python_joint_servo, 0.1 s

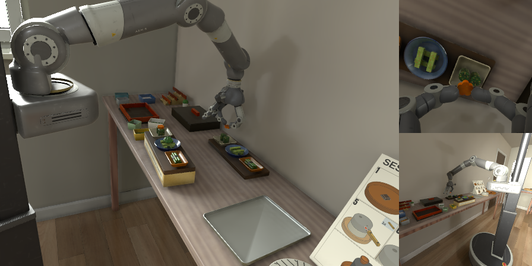R joints 21 66 30 65 -51 66 -94, 753 -63 106, 0 0 -100, 4 100 0, 18, tips 0 -22 158, 30 116 164, 0 19 160, -30 116 164. Torso joints 914. Base. Camera -198 -781 580, 67 62 -40, 70 -70 9
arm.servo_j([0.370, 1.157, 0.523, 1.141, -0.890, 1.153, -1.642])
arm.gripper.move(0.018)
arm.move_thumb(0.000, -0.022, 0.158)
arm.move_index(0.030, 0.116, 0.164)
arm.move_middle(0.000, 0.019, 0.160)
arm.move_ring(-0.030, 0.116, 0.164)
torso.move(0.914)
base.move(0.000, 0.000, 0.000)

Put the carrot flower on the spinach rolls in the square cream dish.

arm.servo_j([0.347, 1.182, 0.518, 1.109, -0.892, 1.158, -1.641])
arm.gripper.move(0.003)
arm.move_thumb(0.000, -0.021, 0.157)
arm.move_index(0.030, 0.120, 0.161)
arm.move_middle(0.000, 0.017, 0.159)
